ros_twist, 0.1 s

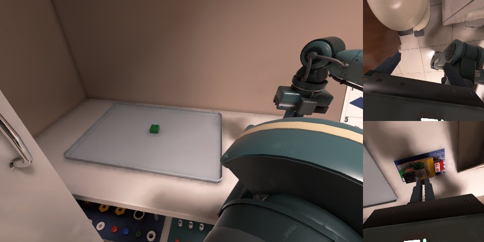R 97 -555 905, -1 0 -100, -88 -47 1, 8. L 133 283 528, 0 13 -99, 13 -98 -13, 110. Base. Head -50 36. Camera 86 -67 1207, 52 -62 -58, -77 -64 0

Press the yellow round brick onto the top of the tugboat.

right_twist: {linear: {x: -0.003, y: -0.008, z: -0.011}, angular: {x: 0.00, y: 0.00, z: 0.00}}
right_gripper: {position: 0.000}
left_twist: {linear: {x: 0.000, y: 0.000, z: 0.000}, angular: {x: 0.00, y: 0.00, z: 0.00}}
left_gripper: {position: 0.110}
cmd_vel: {linear: {x: 0.000, y: 0.000}, angular: {z: 0.00}}
head: {pan: 0.00, tilt: 0.00}
